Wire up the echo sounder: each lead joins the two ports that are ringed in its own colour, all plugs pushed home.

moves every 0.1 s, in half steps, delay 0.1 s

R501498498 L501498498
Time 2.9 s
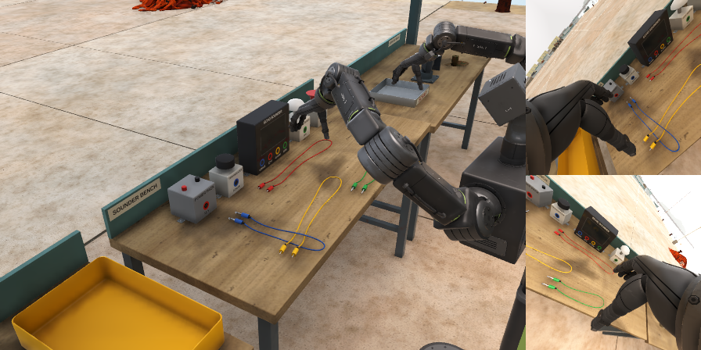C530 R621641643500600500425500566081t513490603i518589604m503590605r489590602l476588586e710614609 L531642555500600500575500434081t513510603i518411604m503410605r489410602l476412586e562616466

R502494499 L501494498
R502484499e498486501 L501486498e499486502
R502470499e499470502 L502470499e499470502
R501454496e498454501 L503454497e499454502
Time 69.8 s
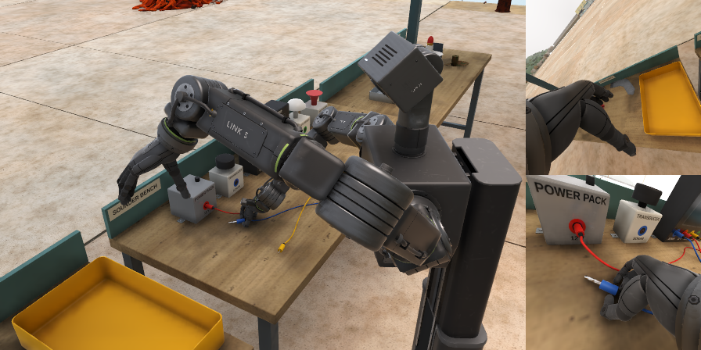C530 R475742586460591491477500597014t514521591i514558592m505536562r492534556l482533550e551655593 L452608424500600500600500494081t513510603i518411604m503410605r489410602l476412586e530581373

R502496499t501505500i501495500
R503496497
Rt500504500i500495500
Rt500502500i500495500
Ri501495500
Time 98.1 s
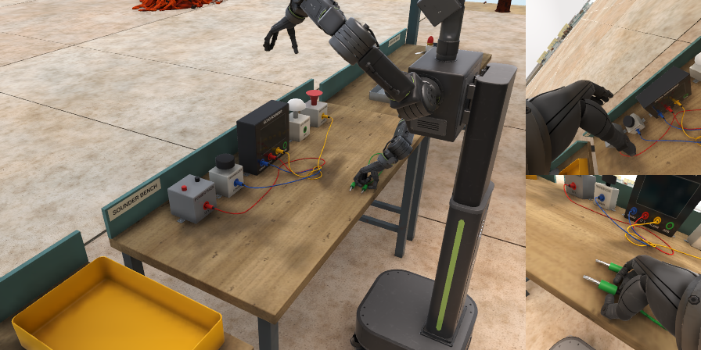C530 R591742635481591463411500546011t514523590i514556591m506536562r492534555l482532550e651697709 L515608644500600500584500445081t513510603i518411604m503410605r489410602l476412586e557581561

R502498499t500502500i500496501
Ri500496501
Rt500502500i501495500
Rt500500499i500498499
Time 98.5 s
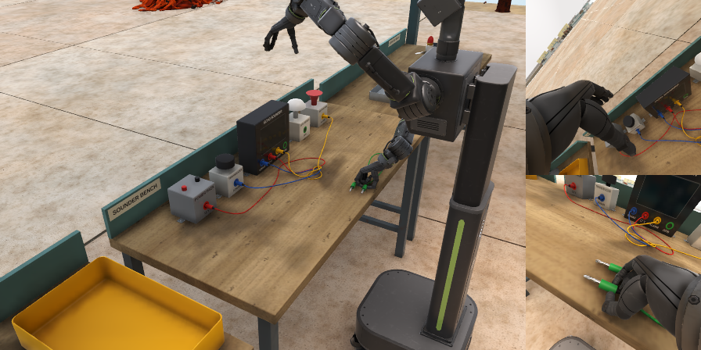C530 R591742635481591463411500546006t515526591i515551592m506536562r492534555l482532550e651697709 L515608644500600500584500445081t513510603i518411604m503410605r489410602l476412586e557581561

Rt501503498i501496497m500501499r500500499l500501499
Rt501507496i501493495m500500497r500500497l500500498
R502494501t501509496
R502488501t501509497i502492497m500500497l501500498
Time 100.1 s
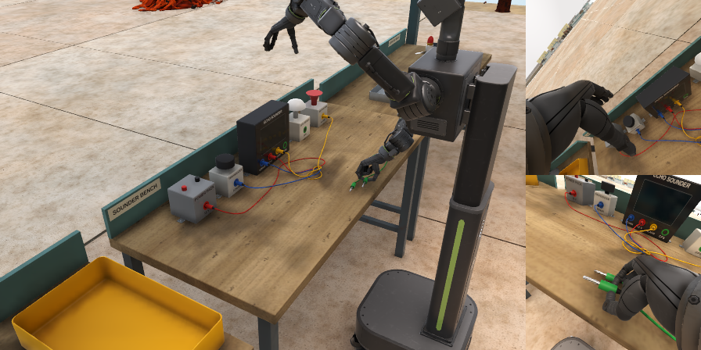C530 R591734635481591463411500546004t515527590i515549591m506537553r491534548l482534544e651696710 L515608644500600500584500445081t513510603i518411604m503410605r489410602l476412586e557581561

R473460528
R448448556
R427450578500502500500
R412460601497512497500e478448554
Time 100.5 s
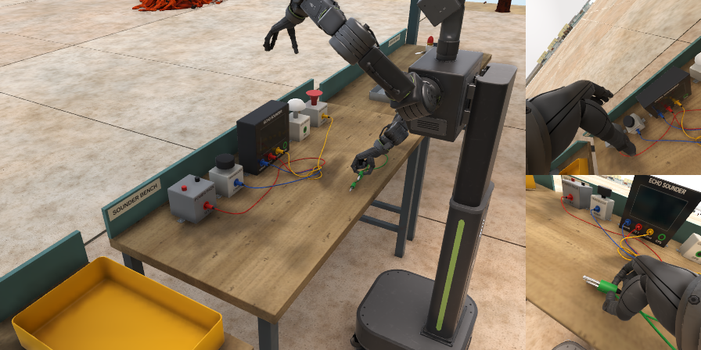C530 R583727642481591464411500546004t515527590i515549591m506537553r492535547l482535543e648692715 L515608644500600500584500445081t513510603i518411604m503410605r489410602l476412586e557581561

R408468615494524492500e478450548
R411476624489542486500e481458536
R418482630487554481500e482468524
R427488635485562481500e486472521
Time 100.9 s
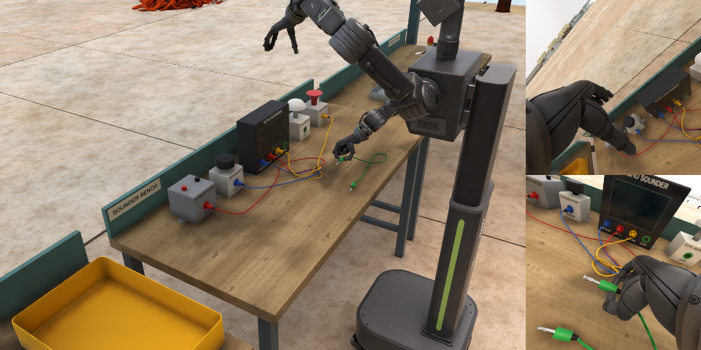C530 R569723660481591463420507559004t515527590i515549591m506537553r492535547l482535543e645685721 L515608644500600500584500445081t513510603i518411604m503410605r489410602l476412586e557581561

R436494640482564482500e479456529
R447498643480566484500e475434543
R457502644479566486500e475416551
R470504643477566487500e487426544
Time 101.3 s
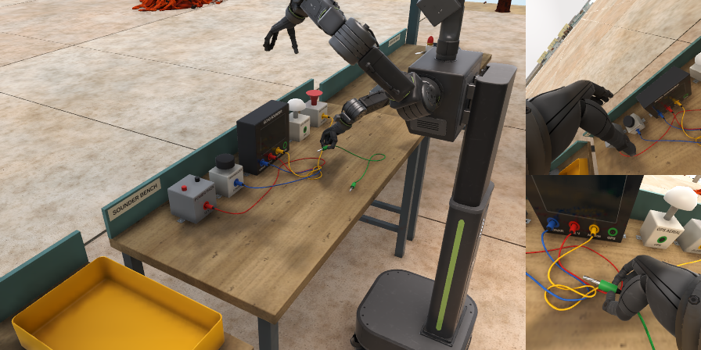C530 R558722684476589460449523583004t515527590i515549591m506537553r492535547l482535543e642678726 L515608644500600500584500445081t513510603i518411604m503410605r489410602l476412586e557581561

R483508641476566489500e503452532
R496512634476566491500e517478522
R504516628474564495500e523494513
R512518620474564496500e526500510
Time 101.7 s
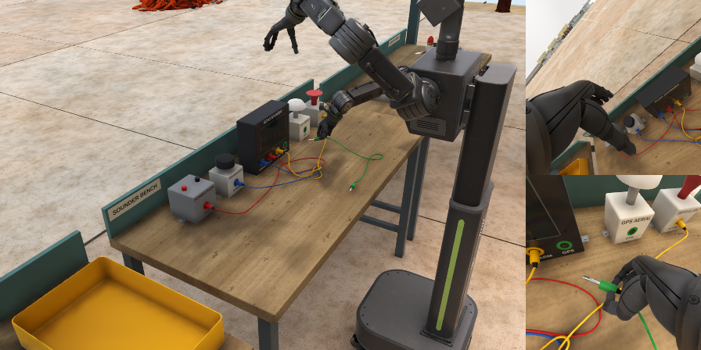C530 R554724707466585459485539591004t515527590i515549591m506537553r492535547l482535543e642668732 L515608644500600500584500445081t513510603i518411604m503410605r489410602l476412586e557581560

R517522611473564498500e527502508
R521524600472564502500
R518524587474564505500
R512524572475562507500
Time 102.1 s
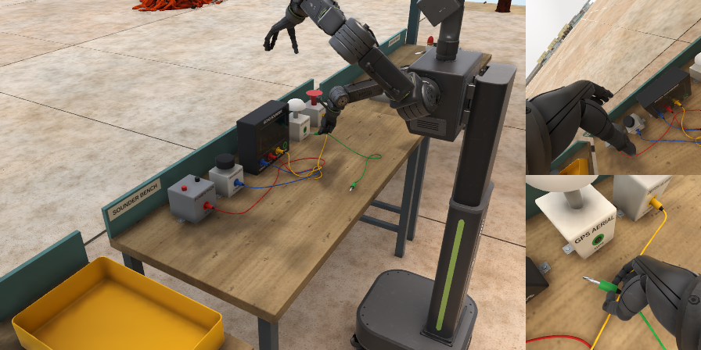C530 R556728726451578461519553582004t515527590i515549591m506537553r492535547l482535543e647669734 L515608644500600500584500445081t513510603i518411604m503410605r489410602l476412586e557581560

R504524557477558508500
R496520541481550507500
R490516526486540506500
R492510514493524504500
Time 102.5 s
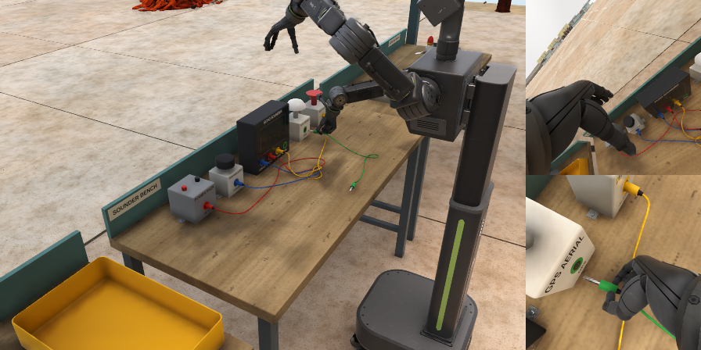C530 R556731736436571469541565564004t515527590i515549591m506537553r492535547l482535543e649671733 L515608644500600500584500445081t513510603i518411604m503410605r489410602l476412586e557581560

hold
hold
hold
R499496502499500498500
R494494505497500497500
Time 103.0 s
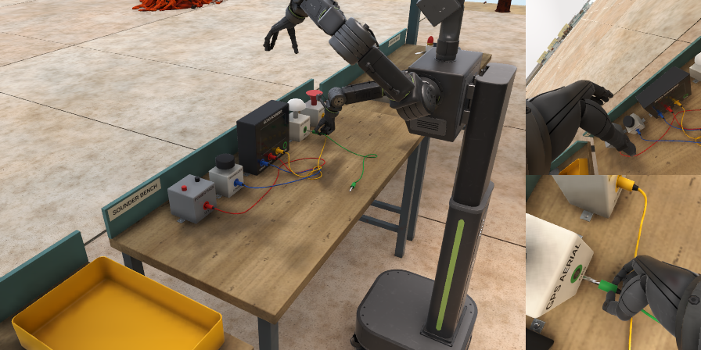C530 R555732738433569472545567560004t515527590i515549591m506537553r492535547l482535543e648672732 L515608644500600500584500445081t513510603i518411604m503410605r489410602l476412586e557581560

R491494508
R489496507
R489496507
R489498507
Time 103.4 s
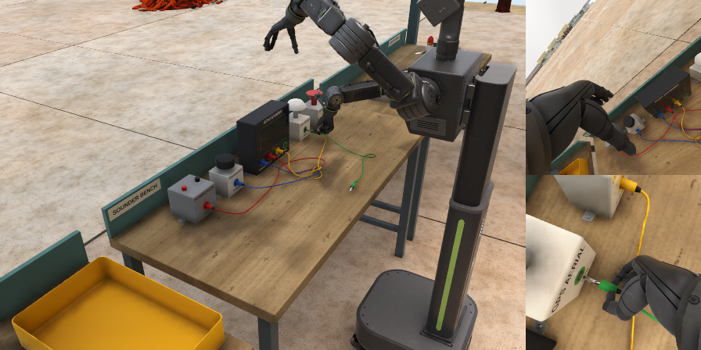C530 R553732739434570471546567558004t515527590i515549591m506537553r492535547l482535543e646672732 L515608644500600500584500445081t513510603i518411604m503410605r489410602l476412586e557581560

hold
R497498503
hold
hold
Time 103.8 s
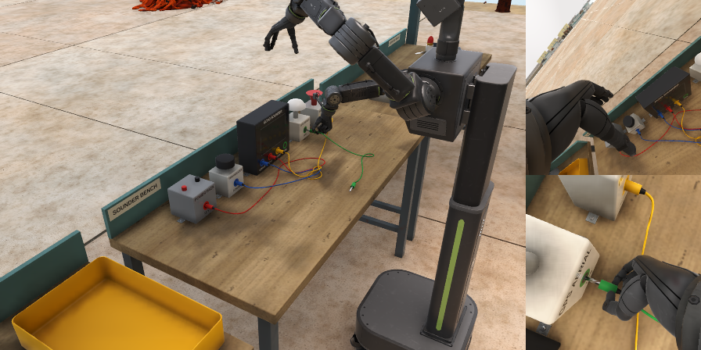C530 R552732740434570471546567558004t515527590i515549591m506537553r492535547l482535543e644672731 L515608644500600500584500445081t513510603i518411604m503410605r489410602l476412586e557581560

hold
R498498501t503511494i502490495r500501500
R493498504t504519489i504484490m500500501
R489498507502502501500t504523485i505480485
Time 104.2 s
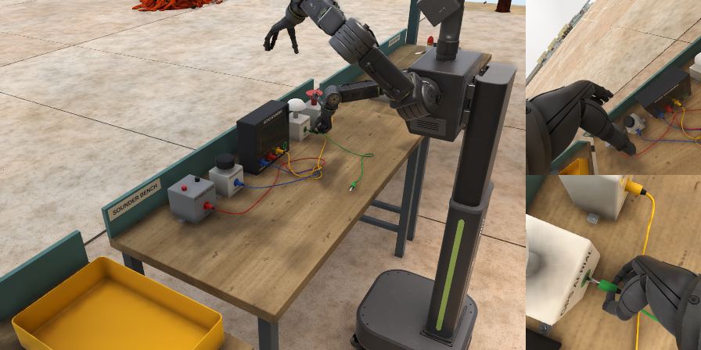C530 R551732740434570471546567559003t515527590i515549591m506537553r492536547l482535543e644672731 L515608644500600500584500445081t513510603i518411604m503410605r489410602l476412586e557581560

R489500507503504503500m500501500
R489498507t504523485i505479485
R487500509503504505500m500500499
R484498512
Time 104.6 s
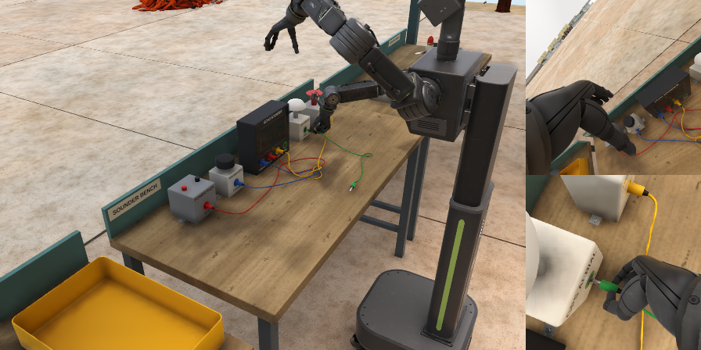C530 R550732741433569473546567559003t514528590i515549591m506538553r492536547l482535543e642672730 L515608644500600500584500445081t513510603i518411604m503410605r489410602l476412586e557581561

R479498515
R481494513
R481492515
R478492517
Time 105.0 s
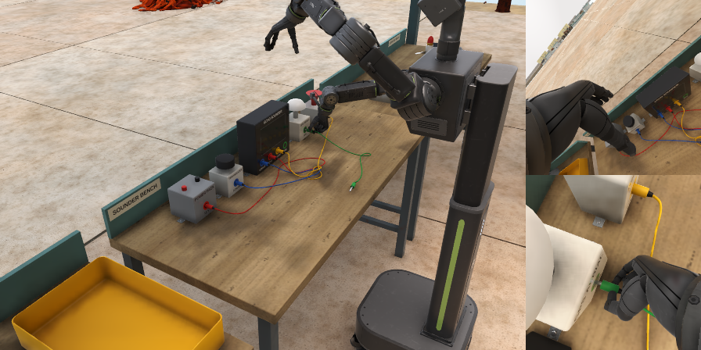C530 R548732742432569474546567559002t513529589i515549592m506538553r492536547l482535543e640672729 L515608644500600500584500445081t513510603i518411604m503410605r489410602l476412586e557581561

R476494518t506522486i506478483r500500499
hold
hold
hold
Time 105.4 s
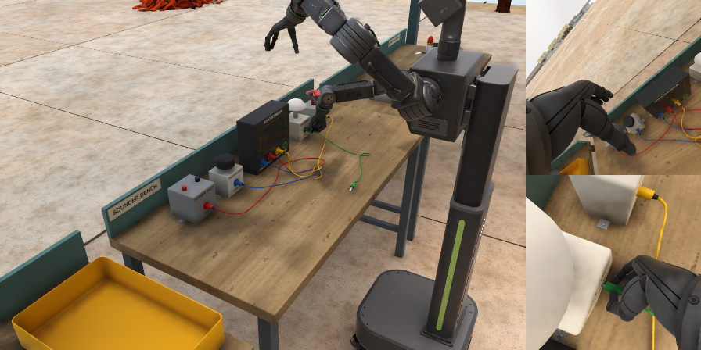C530 R545732744432569474546567558002t510529589i515550592m506538553r492536547l482535543e637672728 L515608644500600500584500445081t513510603i518411604m503410605r489410602l476412586e557581561

hold
hold
R500496500t504512494i503487493
R502498499t499500500i500499500e501494504
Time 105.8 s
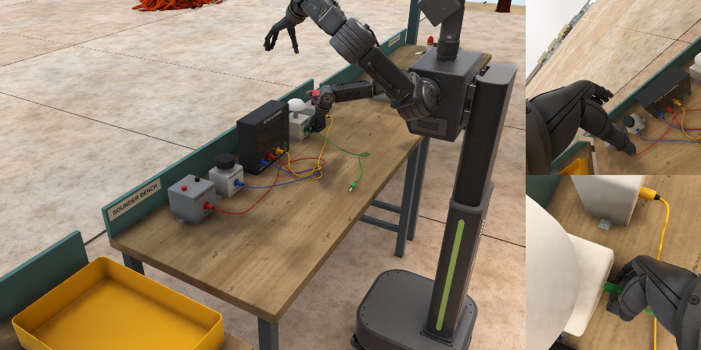C530 R545732744432569474546567558002t510529589i515550592m506538553r492536547l482535543e637671728 L515608644500600500584500445081t513510603i518411604m503410605r489410602l476412586e557581561

R505500497t500499500i500501500
R505500497t500498500i500501500
Rt501498499i500501499
Rt500498500i500502500
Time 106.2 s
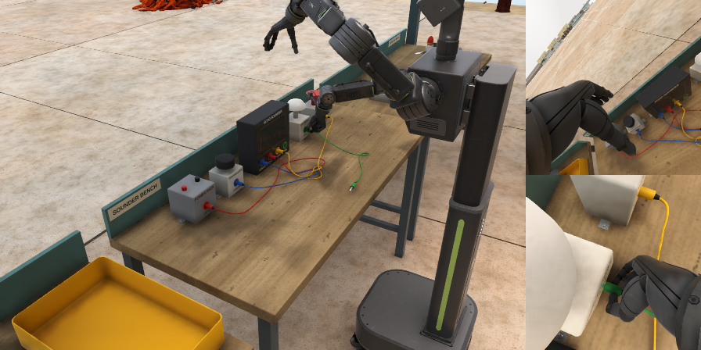C530 R545732744432569475546567559006t510527590i515552593m506538553r492536547l482535543e637671729 L514608644500600500584500445081t513510603i518411604m503410605r489410602l476412586e557581561

R507498496t501495500i499506499m500499504r500500502l500500502
R511498493t503496501m500500505r500499503l500499503
R514498489i500503499m500500505r500498506l500498505
R515500490t503500501m500500505r500500504
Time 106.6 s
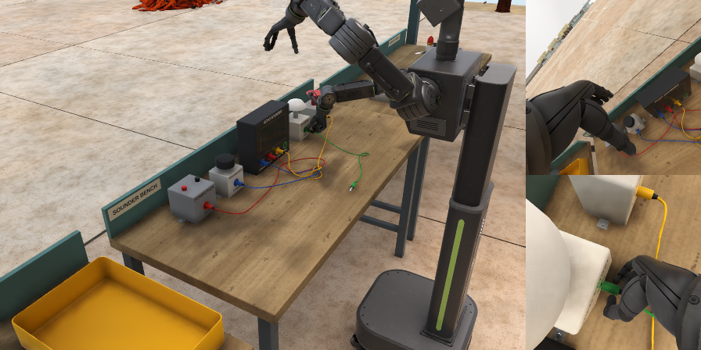C530 R546732744432569474545567559013t512522590i514557592m506537557r492535549l482534545e638671729 L515608644500600500584500445081t513510603i518411604m503410605r489410602l476412586e557581560

Ri500499500m500499504r500500503l500500503
R507498496m500500503r500500502l501500501
Rl501500501
Rr500500502l500500501
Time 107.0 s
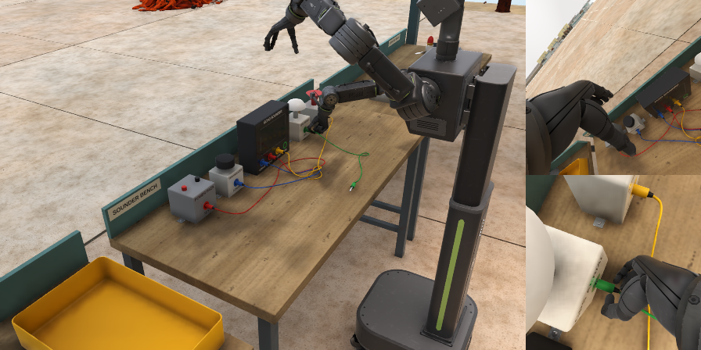C530 R548732743432569474546567559012t514522590i514557591m506537561r492534554l482533549e640671730 L515608644500600500584500445081t513510603i518411604m503410605r489410602l476412586e557581560

Rm499500501l500500501
Rr500500501l500500501
R500498500t501505500i501495500r500499501
R495498503
R493498504i500495500
Rt500502500i500495500
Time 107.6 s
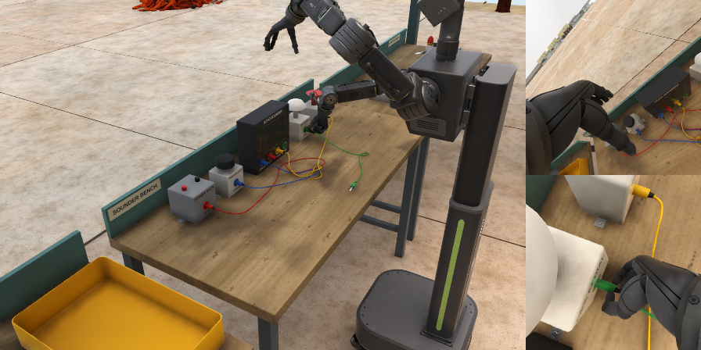C530 R547732743432569474546567559006t515526591i515553592m505537562r492534556l482533550e640671730 L515608644500600500584500445081t513510603i518411604m503410605r489410602l476412586e557581560

R500500500i499500500
Rt500499499i501497498
Rt501504497i502493496m500500498r500500498l500500498
Rt501509495i502489494m501500497l501500498
R502498499t501510495i502489494r500500497
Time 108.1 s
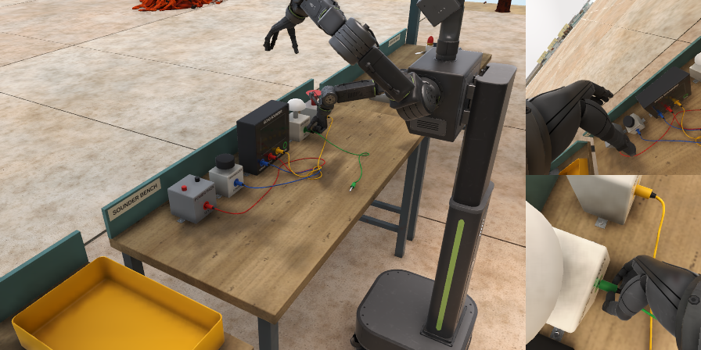C530 R547732743432569474545567559005t515527590i516551591m505537562r492534555l482533549e639671729 L515608644500600500584500445081t513510603i518411604m503410605r489410602l476412586e557581561

Rt501511495i502489495m500500497l501500498
Rr500500498
Ri501488494m500500497r500500498l500500498
Rr500500498l500500498
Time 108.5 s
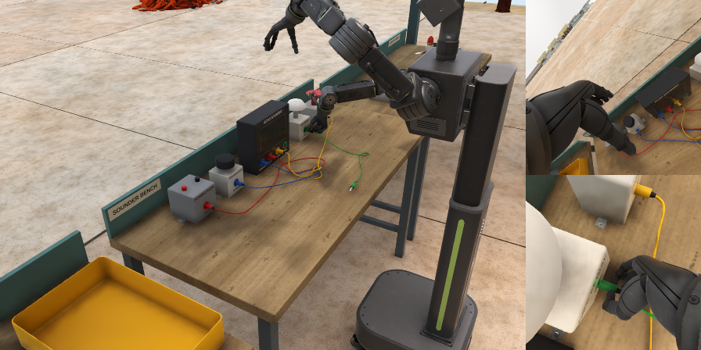C530 R547732743432569474546567559003t515528590i518550592m505537558r492533552l483533547e639671729 L515608644500600500584500445081t513510603i518411604m503410605r489410602l476412586e557581560

Rm500500497r500500498
Rt502514493i501486491r500500498l500501498
Rt503521487i503479485m500500498
Rt504523485i504478483m500501498r500501498
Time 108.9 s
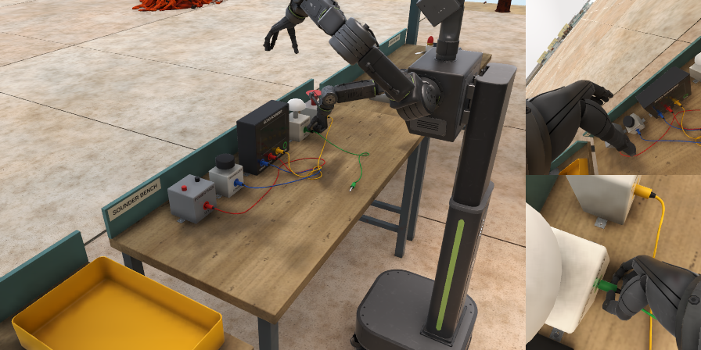C530 R547732743432569474546567559003t515528590i516550592m505537555r492533550l482533545e639671729 L515608644500600500584500445081t513510603i518411604m503410605r489410602l476412586e557581561

R498496501t504524484i506477483l500501499
R494496505t504525483i506477482
R489494507r499501499
R487494509
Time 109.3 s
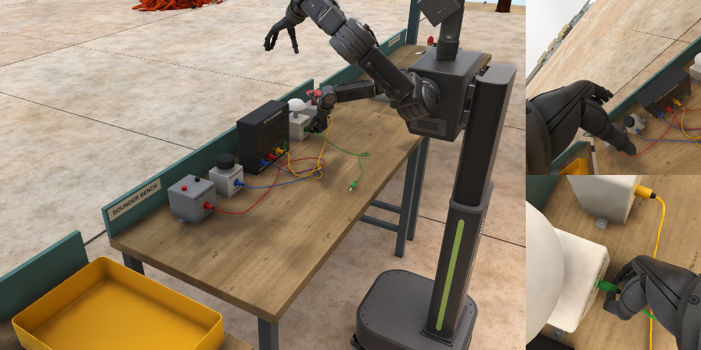C530 R547732743432569474545567559003t514528590i515550592m505538553r492534548l482535543e639671729 L515608644500600500584500445081t513510603i518411604m503410605r489410602l476412586e557581560

R485492508
R486492506
R486494504
R488498505
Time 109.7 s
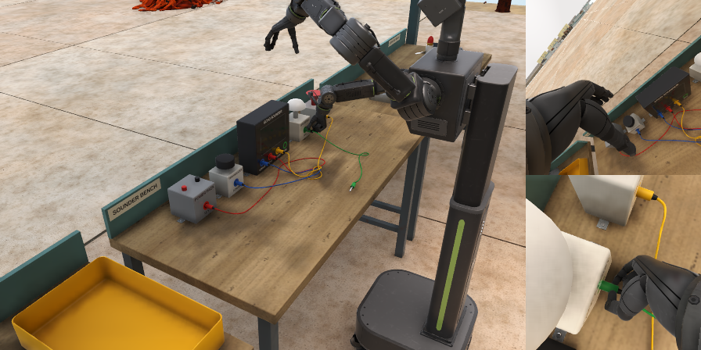C530 R546731744432569474546567558002t512529590i515550592m505538553r491535548l482535543e637671729 L515608644500600500584500445081t513510603i518411604m503410605r489410602l476412586e557581561

R489498507
R491498510
R491494510
R491492510
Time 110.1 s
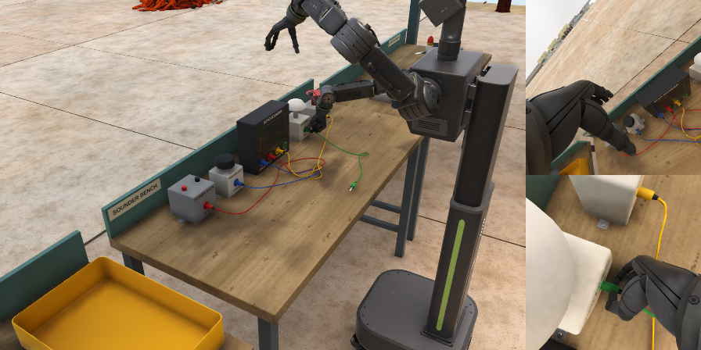C530 R546732744432569474546567558002t512529590i515550592m505538553r491535548l482535543e637671728 L515608644500600500584500445081t513510603i518411604m503410605r489410602l476412586e557581561

R491492508
R490494505t507522484i506476480r500501499
hold
hold
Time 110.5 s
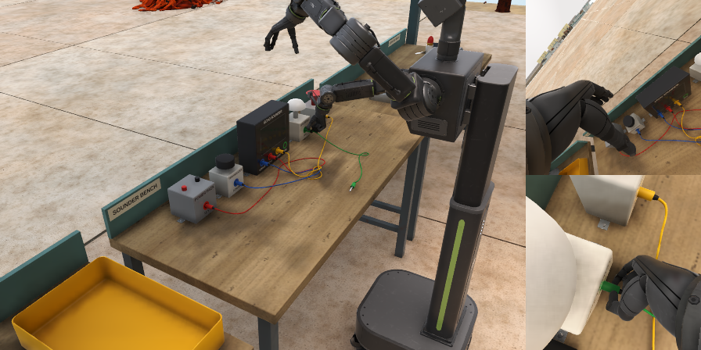C530 R545731744432569474546567558002t511530589i515550593m505538553r491535547l482535543e637671728 L515608644500600500584500445081t513510603i518411604m503410605r489410602l476412586e557581561

hold
R498496501t506518489i505480486
R505498497t502506497i502492496
R507498498t500499500i500500501
R509496497t500499500i500501500
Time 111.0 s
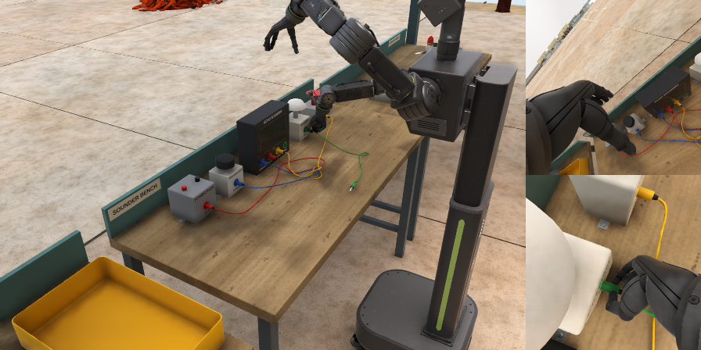C530 R546732744432569475546567558003t511529590i515550592m505538553r491536547l482535543e637671729 L515608644500600500584500445081t513510603i518411604m503410605r489410602l476412586e557581561

R514488496t499499500i499502500
R523480492t500498499i500502499
R532466484502494499500t500495500i499506499m500500501r500499501l500500501
R539454474505484497500t501494501i499507499m500499505r500498503l500499503
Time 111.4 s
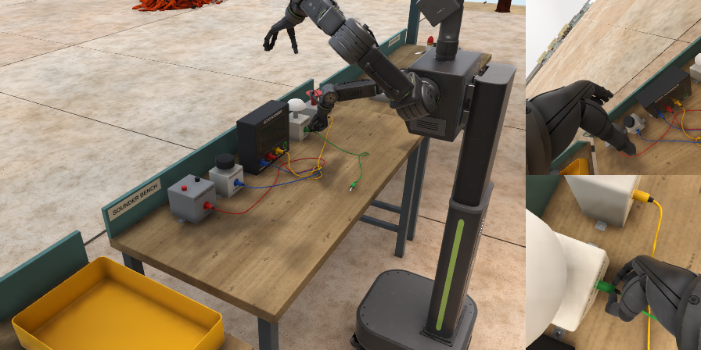C530 R548730743432569475546567559007t511526589i515553593m505538553r491536547l482535543e640671730 L514608644500600500584500445081t513510603i518411604m503410605r489410602l476412586e557581560

R544438459511470493500t502496501i499504499m500498506r500499505e541472531
R546426445517458492500t503498500m500499506l500499504e539450539
R547414424521446492500t502499500i500499500m500500505r500500502e533428543
R551408406523440492500r500500502l501499503e524406545
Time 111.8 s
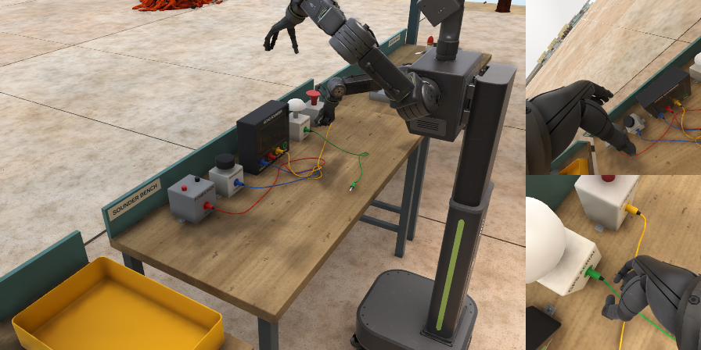C530 R555719736439573469536561571013t513522590i514559592m505536560r491534552l482534547e648667735 L515608644500600500584500445081t513510603i518411604m503410605r489410602l476412586e557581560

R554412389523436492500e511394539
R553422378524436495500r500500502e496392528
R549438369524436497500r500500502l500500501e480394517
R547456364523436499500e465412504
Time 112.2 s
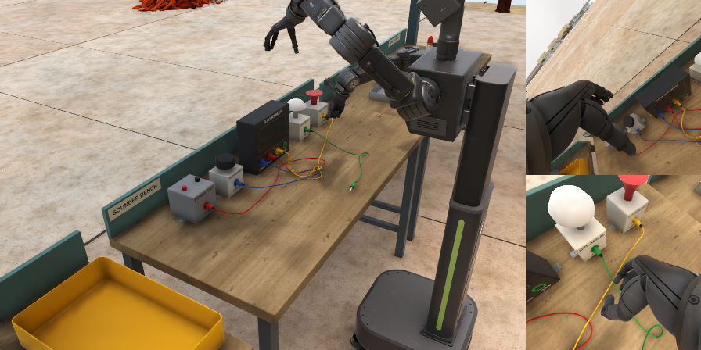C530 R564705717455580461509548587014t514521590i514558592m505536562r492534554l482533549e651650742 L515608644500600500584500445081t513510603i518411604m503410605r489410602l476412586e557581560

R544478359525436499500e450436494
R541498356524436503500e436458483
R539520353526434505500e421478472
R537540354522434509500e415508462
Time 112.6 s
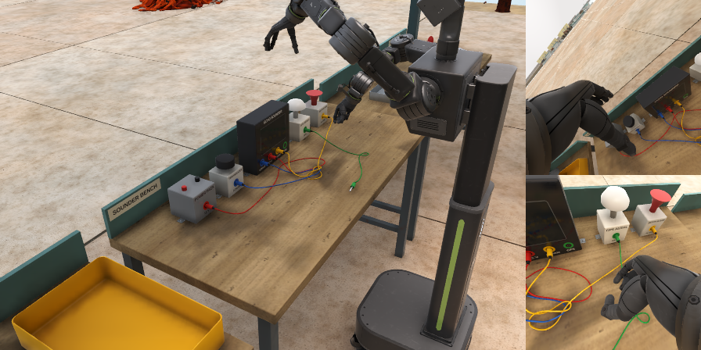C530 R571702693469586459475534591014t514521590i514558592m505536562r492534555l482533550e644638742 L515608644500600500584500445081t513510603i518411604m503410605r489410602l476412586e557581561

R536558356522436511500e413536456
R535574360521436514500e414558445
R533584368518436516500e428578441
R532588376518436518500e443588439
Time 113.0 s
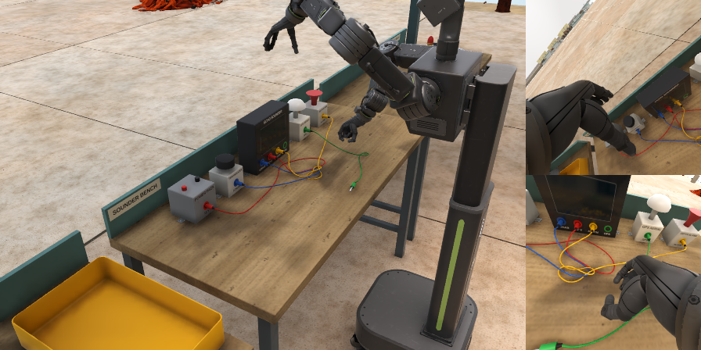C530 R577713669478590461441519578014t514521590i514558592m505536562r492534555l482533550e629642735 L515608644500600500584500445081t513510603i518411604m503410605r489410602l476412586e557581561

R530584390515440519500e457584441
R528576406513444519500e477580451
R523558428509452517500e499570468
R517542449506462514500e513558483
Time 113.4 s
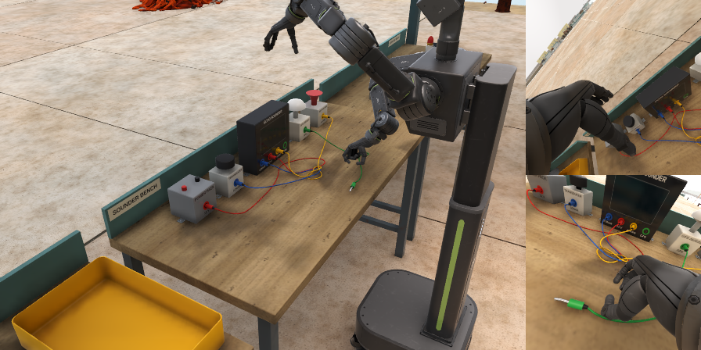C530 R582727651482591463416506554014t514521590i514558592m505536562r492534555l482533550e620656724 L515608644500600500584500445081t513510603i518411604m503410605r489410602l476412586e557581561

R513522470503476509500e516536494
hold
R503502497
hold
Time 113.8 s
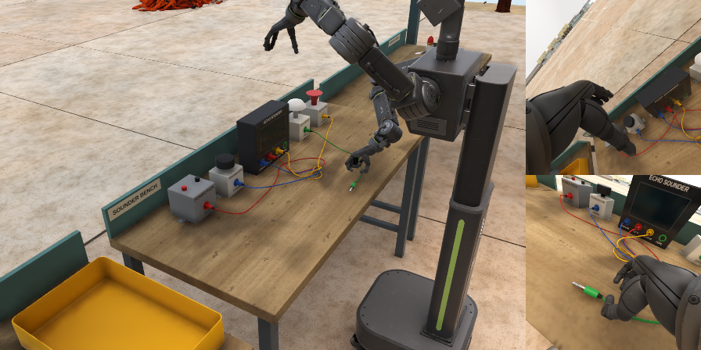C530 R584731646483591463409500541014t514521590i514558592m505536562r492534555l482533550e622664722 L515608644500600500584500445081t513510603i518411604m503410605r489410602l476412586e557581561

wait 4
R501500502
hold
hold
hold
R490520478500502500500
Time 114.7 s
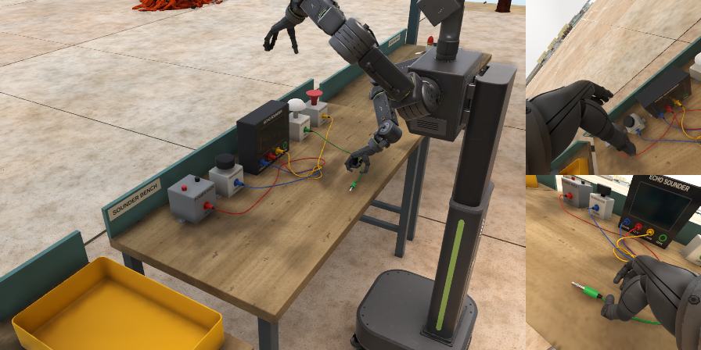C530 R583731646483591462409500542014t514521590i514558592m505536562r492534555l482533550e622664722 L515608644500600500584500445081t513510603i518411604m503410605r489410602l476412586e557581561

R481540459
R481552459
R490550476
R498538491e514534487
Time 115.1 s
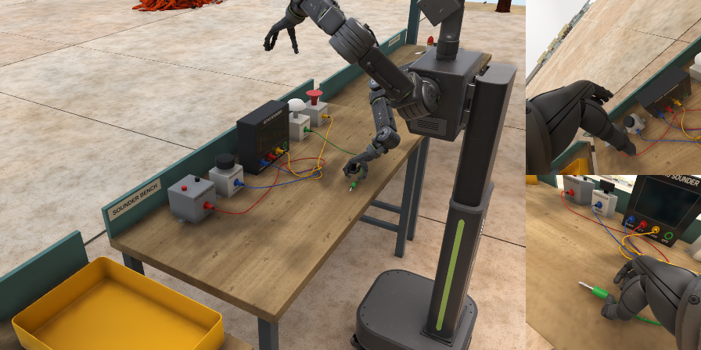C530 R581736641483591463409500542014t514521590i514558592m505536562r492534555l482533550e620669717 L515608644500600500584500445081t513510603i518411604m503410605r489410602l476412586e557581561

R502526499e520530496
R503514503
hold
hold
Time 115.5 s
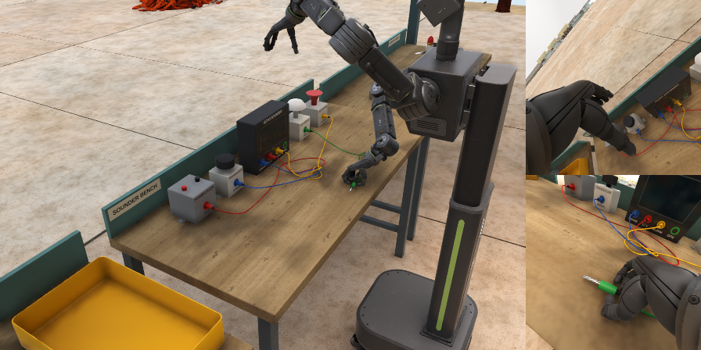C530 R580742640483591463409500542014t514521590i514558592m505536562r492534555l482533550e622674715 L515608644500600500584500445081t513510603i518411604m503410605r489410602l476412586e557581561

hold
R502498499t501505500i501495500
hold
R504498499i501495500
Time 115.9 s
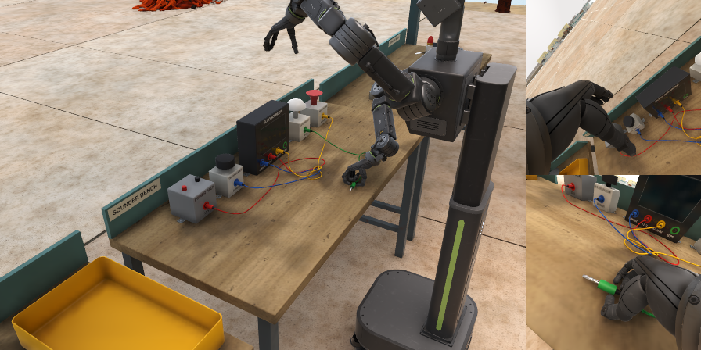C530 R580742640483591463409500542012t514522590i514557592m505536562r492534555l482533550e623675715 L515608644500600500584500445081t513510603i518411604m503410605r489410602l476412586e557581561

R504498499i500495500
Rt500501500i500495500
Ri500499500
Rt500501499i501497498
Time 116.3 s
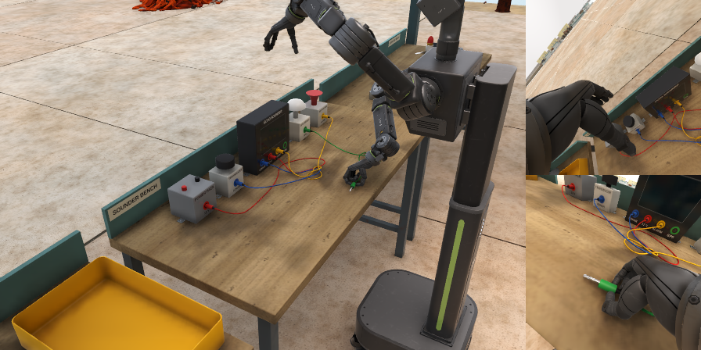C530 R581742640483591463409500542006t515526590i515551592m505536562r492534555l482533550e623675715 L515608644500600500584500445081t513510603i518411604m503410605r489410602l476412586e557581561

Rt500505497i501494496m500500498r500500498l501500498
Rt501507496i502491495m500500497
Ri501493496r500500498
R502494499t501509497i501492497m500500497r500500498l501500498
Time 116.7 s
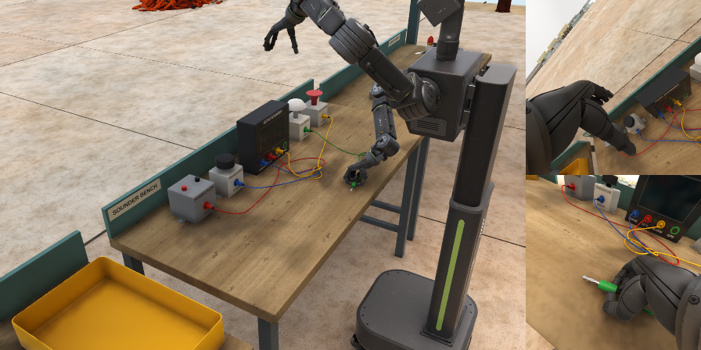C530 R581742640483591463409500542004t514526589i515549591m505536560r492534554l482533549e623675715 L515608644500600500584500445081t513510603i518411604m503410605r489410602l476412586e557581561

R502488499r500500498
R502478501m500500497r500500498l500500498
R502470501i502491496r500500498l500500498
R502462501
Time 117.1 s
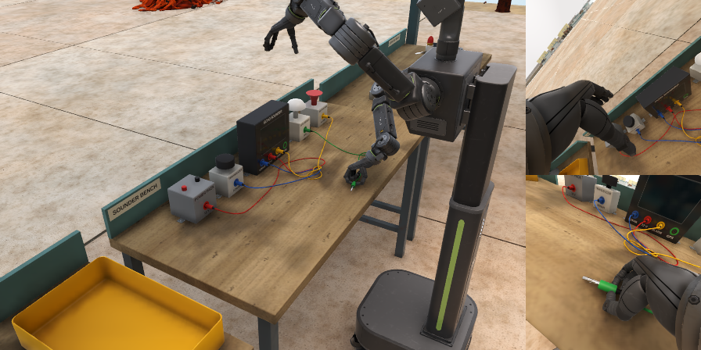C530 R581740640483591463409500542003t514527590i515549592m505537557r492534551l483533547e623674716 L515608644500600500584500445081t513510603i518411604m503410605r489410602l476412586e557581561

R502462501i502491495m500500498r500500498l500500498e491480508
R502472501e492482506
R502484501
Rt502509496m500501498r500501499l500501499
